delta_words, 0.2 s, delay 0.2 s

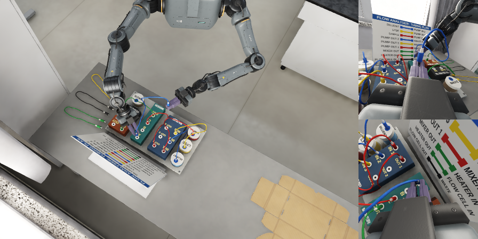R -172 1381 570, 35 82 -46, -80 0 -60, 11. L 1 1325 694, -80 0 -60, -60 0 80, 4. Base. Camera 2249, 4 91 42, 100 -4 0

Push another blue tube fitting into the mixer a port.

R left 1 down 25 tipaway 0 close 11 L right 0 close 4 B500500500
